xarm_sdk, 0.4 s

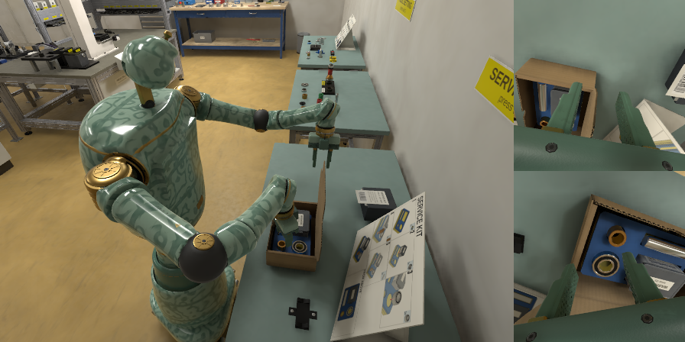R 470 -114 142, 6 9 -99, -53 85 4, 52. L 583 202 200, 0 -21 -98, 100 -2 0, 40. Base. Camera 503 -679 853, -15 77 -62, 99 17 -4
right.set_servo_cartesian([470.3, -114.1, 141.6, 177.6, 5.7, -148.4])
right.set_gripper_position(403)
left.set_servo_cartesian([583.0, 201.7, 199.6, 179.8, 12.4, 88.7])
left.set_gripper_position(309)
base.move(0.0, 0.0, 0.0)

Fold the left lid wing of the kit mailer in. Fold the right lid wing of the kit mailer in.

right.set_servo_cartesian([505.7, -190.2, 169.8, 178.3, 9.4, -124.7])
right.set_gripper_position(311)
left.set_servo_cartesian([583.1, 201.8, 199.5, 179.8, 12.3, 88.7])
